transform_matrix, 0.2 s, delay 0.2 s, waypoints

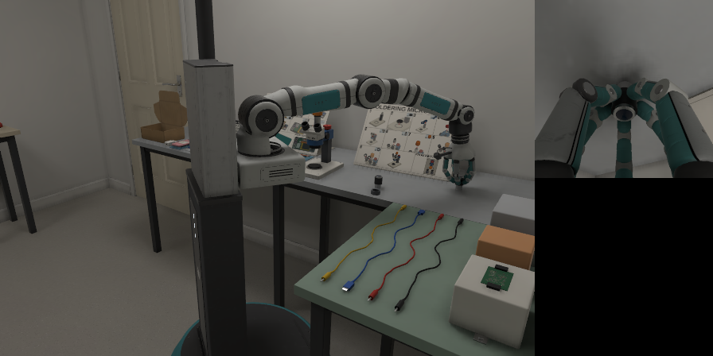R 842 -2 807, 14 -2 -99, 81 57 10, 25, tips 0 -19 147, 19 -6 146, 12 17 147, -12 18 146, -19 -6 147. Base. Camera -276 -1143 1336, 28 90 -34, 95 -30 -2
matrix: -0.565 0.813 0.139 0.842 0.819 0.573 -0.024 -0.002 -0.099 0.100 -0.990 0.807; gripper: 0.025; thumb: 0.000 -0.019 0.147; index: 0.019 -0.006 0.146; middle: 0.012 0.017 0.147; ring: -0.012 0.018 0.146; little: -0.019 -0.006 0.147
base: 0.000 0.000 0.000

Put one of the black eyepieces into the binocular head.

matrix: -0.576 0.807 0.132 0.812 0.812 0.583 -0.019 0.020 -0.092 0.096 -0.991 0.849; gripper: 0.010; thumb: 0.000 -0.003 0.139; index: -0.001 0.000 0.134; middle: -0.002 -0.002 0.134; ring: -0.001 0.001 0.135; little: 0.004 0.002 0.133
